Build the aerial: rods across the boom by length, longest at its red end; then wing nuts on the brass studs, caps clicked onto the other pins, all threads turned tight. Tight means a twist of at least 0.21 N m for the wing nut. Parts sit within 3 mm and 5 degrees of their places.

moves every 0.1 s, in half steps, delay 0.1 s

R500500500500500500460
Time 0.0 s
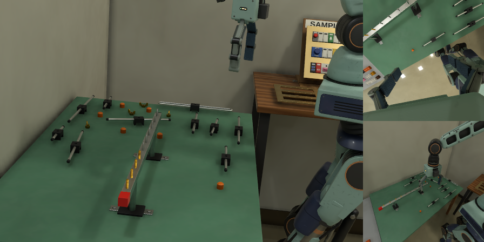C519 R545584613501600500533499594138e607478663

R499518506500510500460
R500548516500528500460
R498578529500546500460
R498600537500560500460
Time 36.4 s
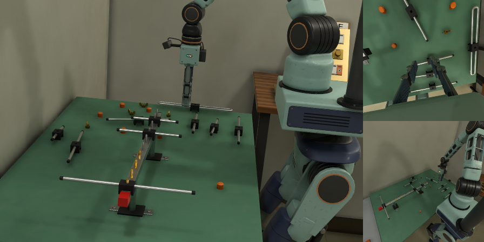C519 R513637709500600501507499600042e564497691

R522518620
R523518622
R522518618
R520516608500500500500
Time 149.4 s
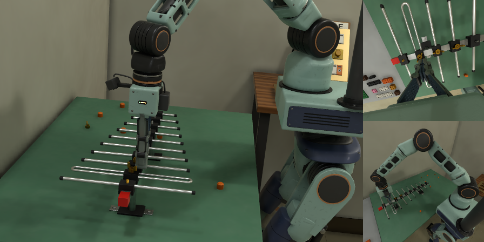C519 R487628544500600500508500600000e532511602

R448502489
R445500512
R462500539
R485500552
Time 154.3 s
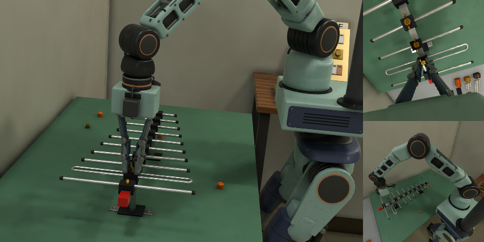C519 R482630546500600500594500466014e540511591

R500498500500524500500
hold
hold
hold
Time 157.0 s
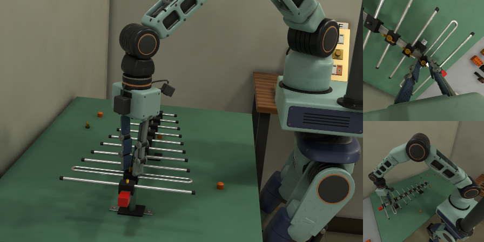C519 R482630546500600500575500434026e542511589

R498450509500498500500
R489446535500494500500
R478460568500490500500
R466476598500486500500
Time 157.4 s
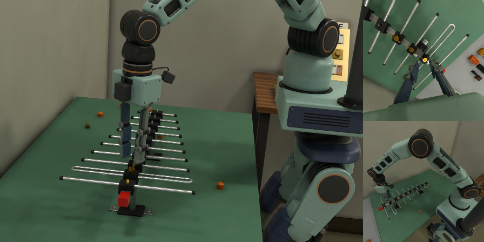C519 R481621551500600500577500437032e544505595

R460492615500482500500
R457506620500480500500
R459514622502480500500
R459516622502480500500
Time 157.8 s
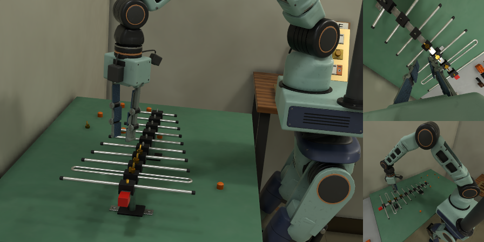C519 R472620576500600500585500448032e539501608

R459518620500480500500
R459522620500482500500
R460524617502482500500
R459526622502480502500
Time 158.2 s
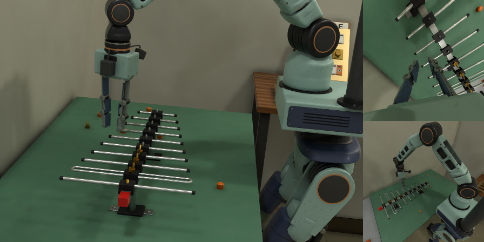C519 R463624603500600499592499461032e532503620

R460528617502480502500
R460528617502482502500
R459530620502482500500
R458528618500482500500
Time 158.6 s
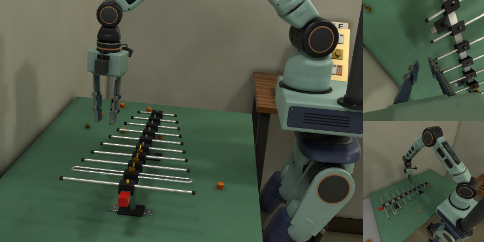C519 R454631628500600500597500475032e524509632

R459530620500480502500
R460530617500480502500
R461532619502482502500
R460532615502482500500
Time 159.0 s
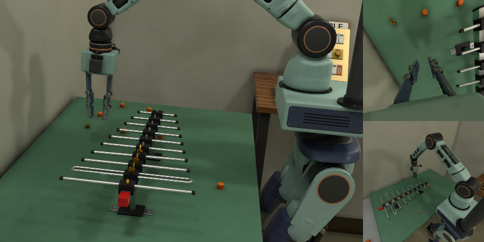C519 R445637655500600500599500489032e517519647

R460532615502482500500
R462532609500482502500
R467528599500484502500
R475520573500488502500
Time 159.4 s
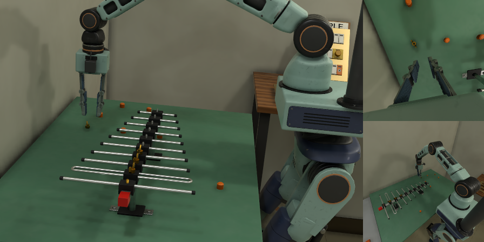C519 R437644679501600500600499503032e511535661

R484514547500492502500
R492506520
hold
hold
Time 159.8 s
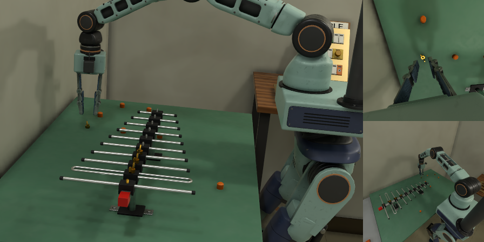C519 R434647688500600499600500507032e511540664

hold
hold
hold
hold
R498498500
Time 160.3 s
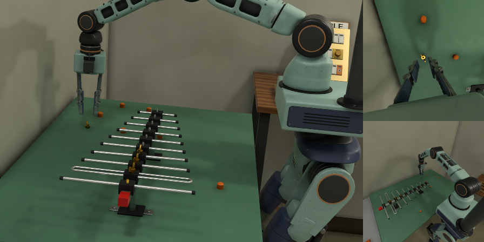C519 R434647687500600500600500507032e511540664

hold
hold
hold
R500532498
R500562498
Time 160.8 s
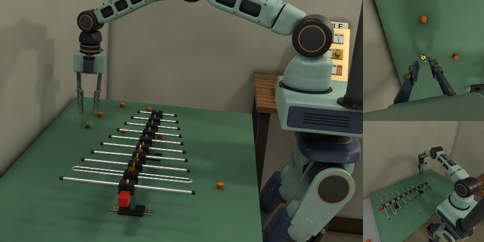C519 R433647688500600500600500507032e510541664

R500566500502498500500
R500546500
R500522500500500500500
hold
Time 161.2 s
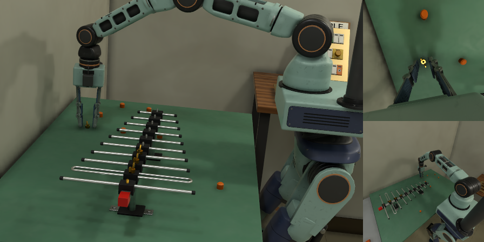C519 R434659687500600500600500508032e509548664

hold
R500502500500500502468
hold
R500502500500500500500
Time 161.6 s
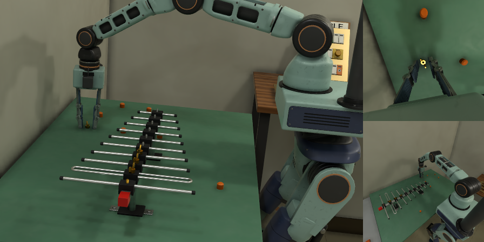C519 R434659687500600500600500508029e509548664

hold
hold
hold
hold
hold
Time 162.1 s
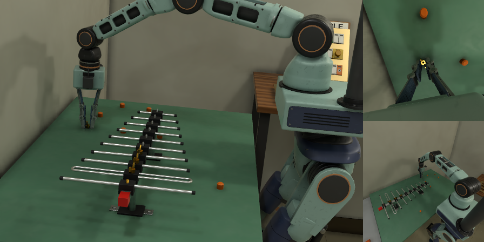C519 R434659687500600500600500508014e509548664

R504474483500486500500
R512448463500470500500
R520434432502448500500e520414479
R528438406500426498500
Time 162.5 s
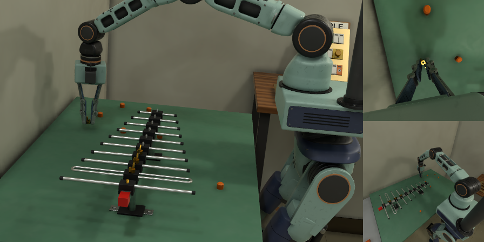C519 R436650679499600500596501530014e511536662

R533444390500414498500
R537452388500412498500
R536460386502410498500
R534464386502410498500
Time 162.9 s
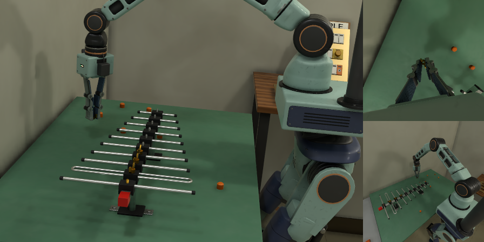C519 R444639655499600501557500582014e517519654

R534466384500408498500
R535468388500410498500
R535472388500410498500
R534474386500410498500
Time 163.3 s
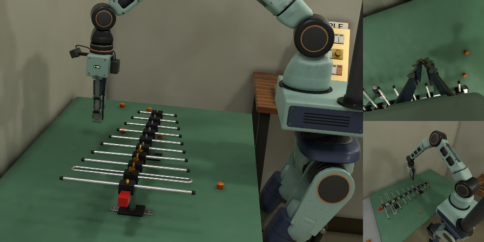C519 R451632630499600501491499600014e522511648

R534474384500408498500
R535478388502410498500
R536480384500408498500e501498477
R534480386500410498500e497504478
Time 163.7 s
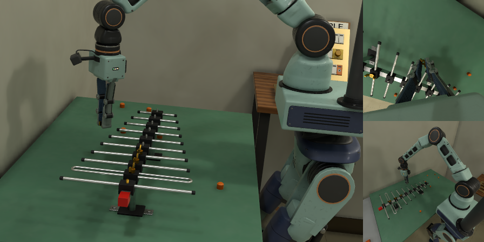C519 R459627605500600501429499570014e523509642

R533482388500410498500
R534484386500410500500
R534486384500410500500
R534486386500410500500
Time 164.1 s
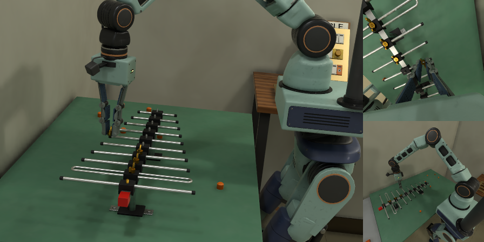C519 R466623580500600501400500509014e522511634

R534488386500410500500
R536490386498408500500
R534494386500408500500
R533496388500410500500
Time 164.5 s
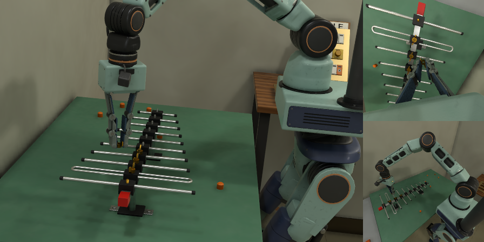C519 R474621555500600501417500444014e520517623

R533498390500414498500
R530500403498424500500
R520502432498446500500
R513500458498464500500
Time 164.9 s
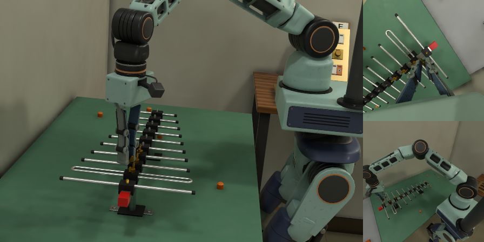C519 R480621535500600501459501409014e519525610

R505500478498482500500
hold
hold
hold
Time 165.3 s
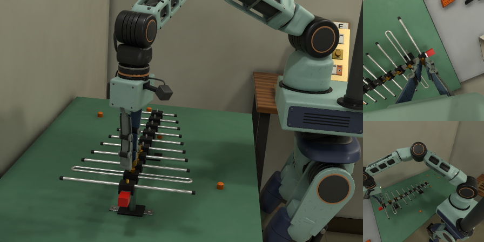C519 R481621532500600500467500406014e519526609

hold
hold
R500512502e492512500
R498526502
R498532502
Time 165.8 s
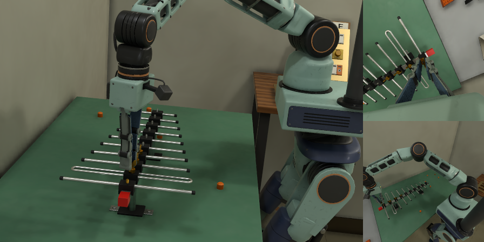C519 R481622533500600500467500406014e517528609

R500528500
R500520500
R500514500
R500510500
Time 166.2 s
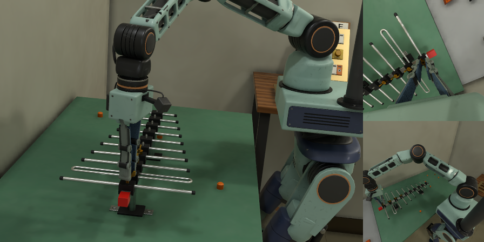C519 R481628533500600500467500406014e517530609

R500510500500508500500
R498506500500548500500
R498502500500592500500
R498502502500612500500
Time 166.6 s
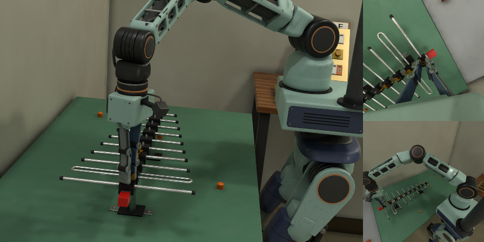C519 R481629533500600500444500417013e518529607

R498502502500614500500
R498502502500614500500e513486485
R498502502500610500500
R498502502500566500500
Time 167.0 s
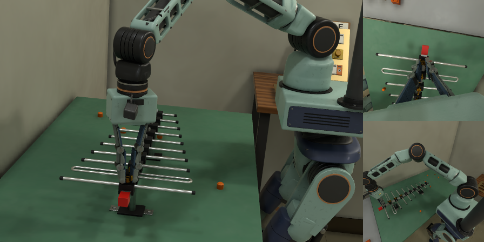C519 R481629533500600500401500488013e521525604

R498502502502524500500
hold
hold
R498502502500500502510
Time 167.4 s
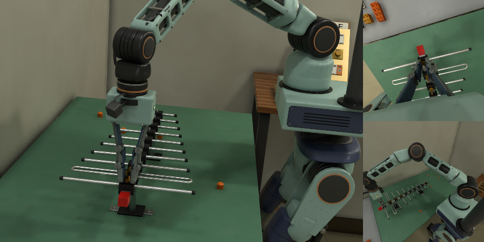C519 R481629533500600500400500508013e522525603

R498502502500500502508
hold
hold
R502496498
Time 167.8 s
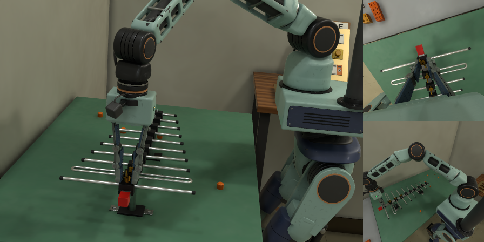C519 R481630533499600500400499508022e522524603

R502478498
R506464499500498500478
R523476501
R538496504
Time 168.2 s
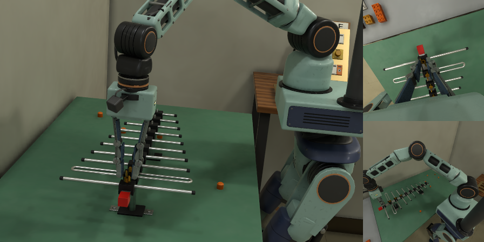C519 R482625533499600500400499507011e524521604

R531514503
R510520498
R493516477
R481506459
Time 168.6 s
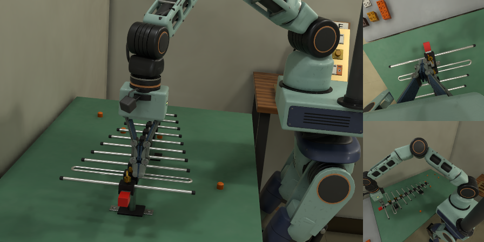C519 R486627533499600500400499507000e524521603

R466500467
R450500488
R447500518
R460502542
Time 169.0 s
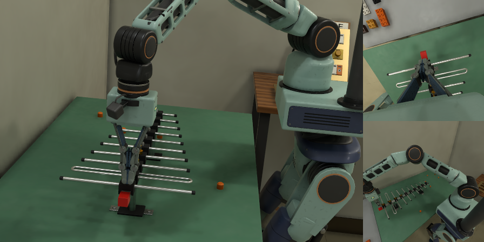C519 R478628527500600500400500507000e522529599

R489500554
R514500556e496462548
R539500538
R554500511
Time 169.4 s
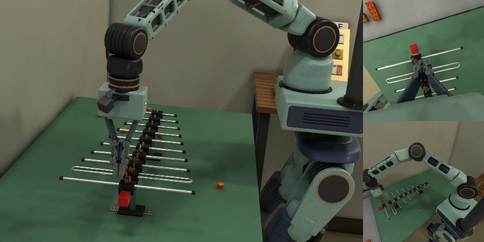C519 R478628538499600500400499507000e521522608

R553502482502500498500
R540500458
R511500446
R486500446
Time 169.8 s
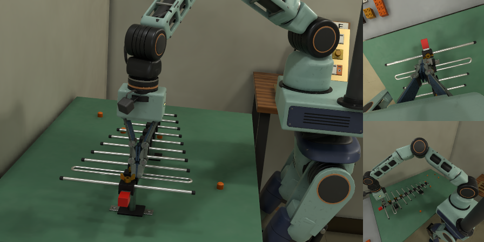C519 R487628534500600501400500508000e524522603

R461500463
R448502487
R448500514
R460502540
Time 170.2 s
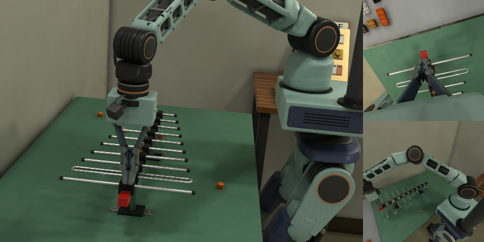C519 R479628527500600501400500507000e522529599

R485500554
R510500557
R537500539
R552500513
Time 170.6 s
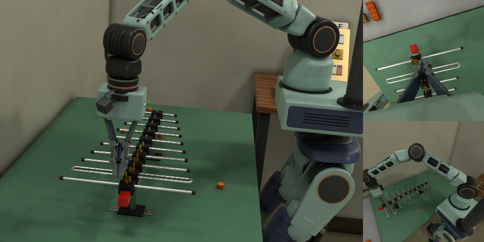C519 R477628538500600500400500508000e521522607

R552502486
R541500462
R515500448
R490500445
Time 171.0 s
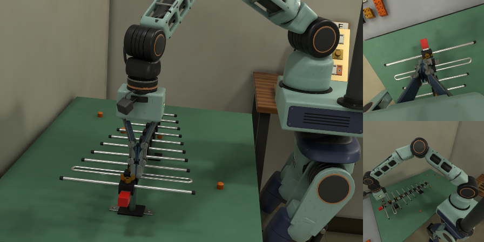C519 R486628534500600501400500508000e524521603

R464500459
R448502485
R445500512
R455500537e484504528
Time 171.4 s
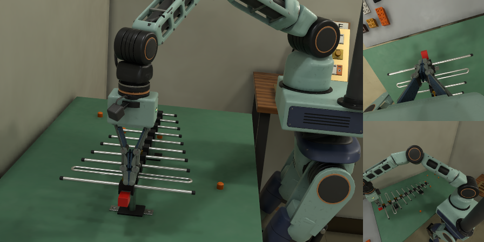C519 R479628527501600501400501507000e522529598

R483500553e487478544
R509500558e496460548
R536502543
R553500517
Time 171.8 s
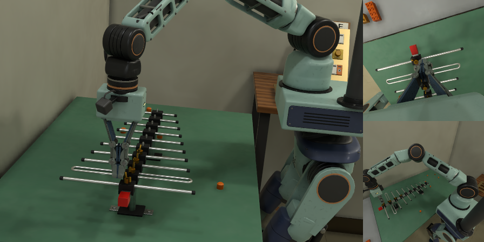C519 R477628538500600500400500508000e521523607

R553500488
R541500464
R516502449
R492502444
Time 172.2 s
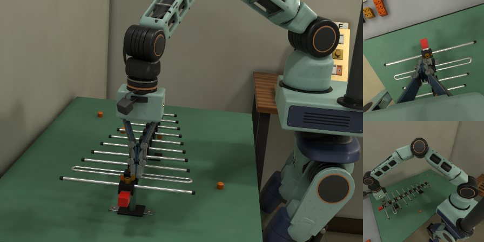C519 R486628534500600501400500508000e524521603

R466500456
R449500481
R447500512
R454500535
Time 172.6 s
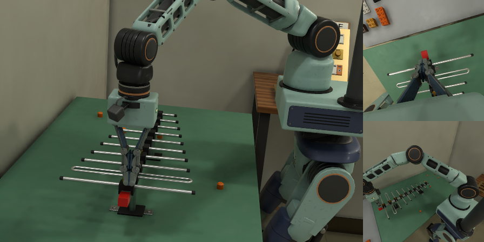C519 R479629527501600501400500507000e522529599

R483500551
R505498552
R510488535
R505478505500500500532
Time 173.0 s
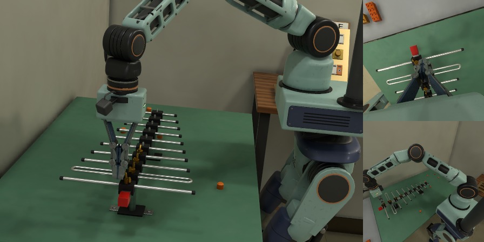C519 R476628537500600500400500508000e521524606

R513484485
R524492478
R523498483
R514500489
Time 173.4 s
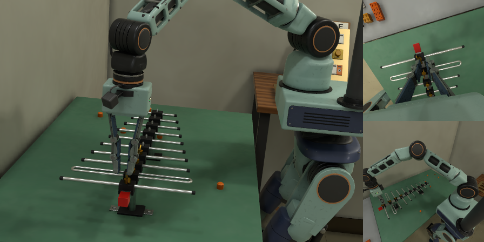C519 R480625534500600500400500507030e523523604

R505502495
hold
hold
hold
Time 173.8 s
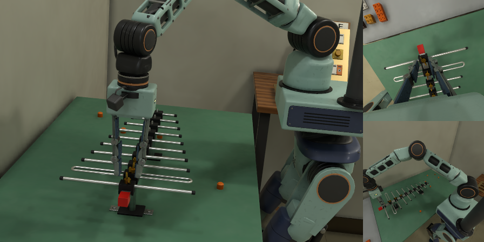C519 R481625533500600500400500508032e523523603

R500516498500498500500
R500530498500496500468
R500526500
hold
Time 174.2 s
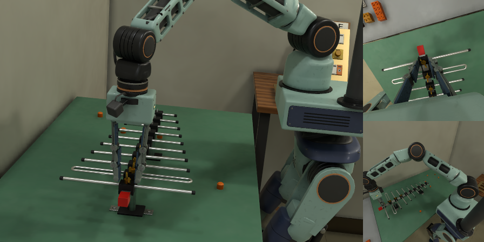C519 R481630533500600500400500506026e522525603

hold
hold
hold
R500498500500508500500
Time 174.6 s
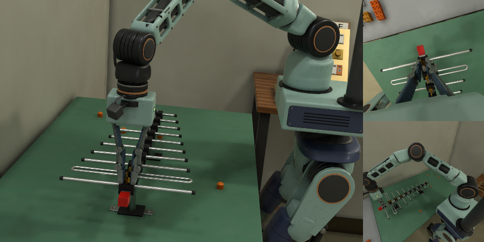C519 R481630533500600500400500506013e522525603

R500498500500546500500e503498497
R500498498500584500500
R500498498498602500500
R500498498498606502500
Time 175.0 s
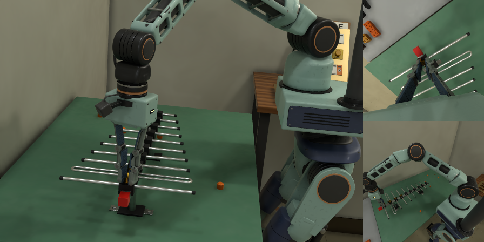C519 R481630533501600500417500555013e524523601

R500498500500606502500
R498498500500606500500
R498498500498608500500
R498498500498606500500
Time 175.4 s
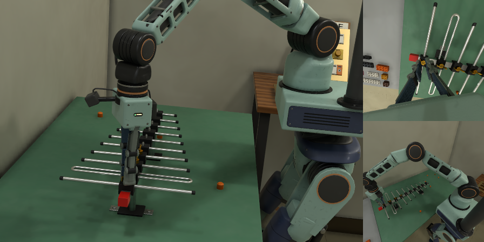C519 R481630533500600500482500598013e528521596

R498498500500606500500e517494484
R498498500500598502500
R498496500500564502500
hold
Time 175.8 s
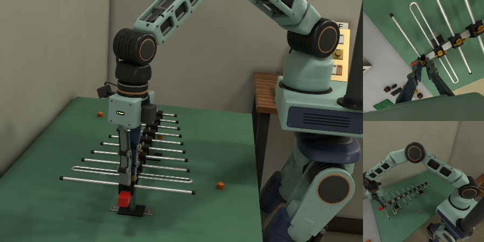C519 R481630533500600500546500589014e531520593

hold
hold
R498498500500504500512
hold
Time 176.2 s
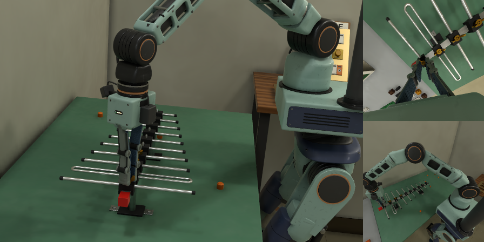C519 R481630533500600500547500588016e531520593

hold
hold
hold
hold
R500500500
